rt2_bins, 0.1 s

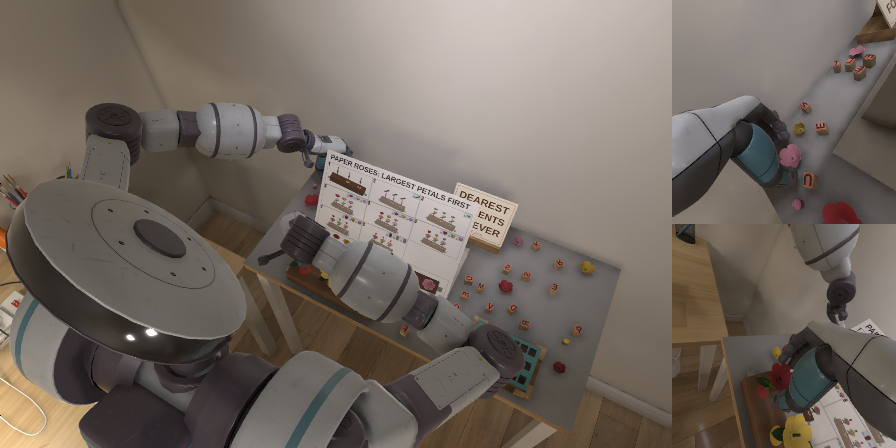R 475 141 145, 3 0 -100, 72 70 2, 54, tips 21 21 154, 34 95 155, 9 96 155. L 819 240 46, 1 0 -100, -89 46 -1, 51, tips 22 -22 154, 34 -94 155, 9 -94 155. Base. Camera -5 -331 1200, 46 33 -82, 49 -87 -8

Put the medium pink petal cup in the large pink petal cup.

0 128 128 122 128 128 128 143 128 128 128 128 128 128 128 128 128 128 128 124 128 128 128 150 128 128 128 128 129 128 128 129 128 128 128 128
